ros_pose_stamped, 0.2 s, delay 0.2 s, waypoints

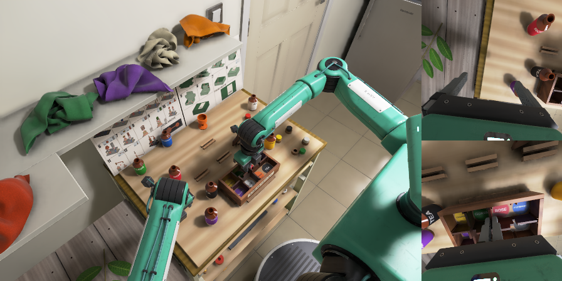R 495 6 74, 0 0 -100, 1 -100 0, 4. L 502 343 151, 17 0 -98, 0 -100 0, 110. Base. Camera 163 466 953, 47 -40 -79, -68 -74 -3
right_pose: {position: {x: 0.4953, y: 0.0062, z: 0.0736}, orientation: {x: 1.000, y: 0.003, z: -0.002, w: 0.000}}
right_gripper: {position: 0.0040}
left_pose: {position: {x: 0.5017, y: 0.3432, z: 0.1512}, orientation: {x: -0.996, y: 0.000, z: -0.087, w: 0.000}}
left_gripper: {position: 0.1100}
base: {forward: 0.0000, left: 0.0000, turn_left: 0.000}

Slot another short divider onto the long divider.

right_pose: {position: {x: 0.4958, y: 0.0056, z: 0.0633}, orientation: {x: 1.000, y: 0.001, z: -0.001, w: 0.003}}
right_gripper: {position: 0.0000}
left_pose: {position: {x: 0.5020, y: 0.3431, z: 0.1513}, orientation: {x: -0.996, y: -0.001, z: -0.084, w: -0.001}}
base: {forward: 0.0000, left: -0.0002, turn_left: 0.000}
